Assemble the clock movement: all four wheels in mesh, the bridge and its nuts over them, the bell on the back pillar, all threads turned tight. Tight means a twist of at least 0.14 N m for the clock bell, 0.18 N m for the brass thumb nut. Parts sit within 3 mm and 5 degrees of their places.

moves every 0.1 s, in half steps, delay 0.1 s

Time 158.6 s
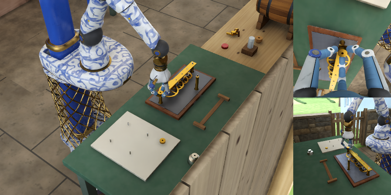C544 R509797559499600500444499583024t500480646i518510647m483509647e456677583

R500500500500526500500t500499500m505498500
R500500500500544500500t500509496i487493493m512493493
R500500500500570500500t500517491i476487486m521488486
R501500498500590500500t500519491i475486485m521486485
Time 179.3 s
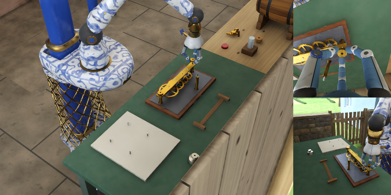C544 R551793613500600500600500509020t500482646i516509646m484509646e483686621

R498508499
R498506499
R500506500
R500508500
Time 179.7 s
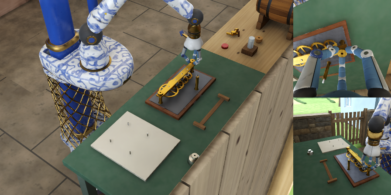C544 R551795613500600500600500509020t500482646i516509646m484509646e484687621

R500508500
hold
hold
R500504500500522500500t500515492i482489490m518490490
R498504499500548500500t500516491i481489489m519489489
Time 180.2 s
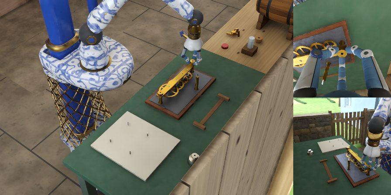C544 R551796613500600500600500507019t500482646i516509646m485509646e484687622

R498504499500574500500
R500504500500594500500
R500504500500604500500
R501504498500606500500
